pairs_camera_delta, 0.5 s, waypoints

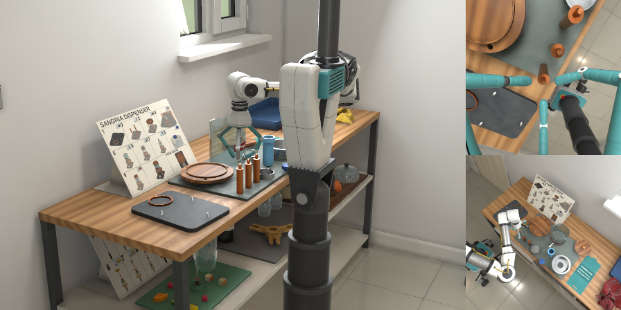R 25 34 2146, 1 95 33, 81 19 -56, 42, tips 0 -27 167, 24 13 168, -24 14 167. Base. Camera 846, -1 -95 -32

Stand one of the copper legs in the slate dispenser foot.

position x=+0 y=+66 z=+21 grip=-1 thumb thumb_x=+0 thumb_y=+0 thumb_z=+0 index index_x=+0 index_y=+0 index_z=+0 middle middle_x=+0 middle_y=+0 middle_z=+0
